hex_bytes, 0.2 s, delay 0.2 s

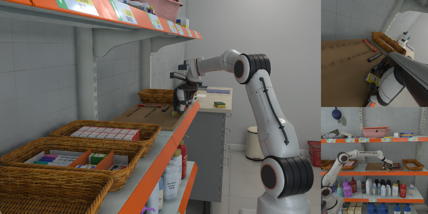R 90 341 1596, -15 99 4, -19 -7 98, 19, tips 24 38 155, 24 95 157, 9 62 106, -14 58 94, -30 56 84. Base. Camera 357, 0 19 98, 100 -1 0

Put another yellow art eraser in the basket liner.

7FE7FF807800800800DEB8018138008017EE801800800800800800800800800800800800800
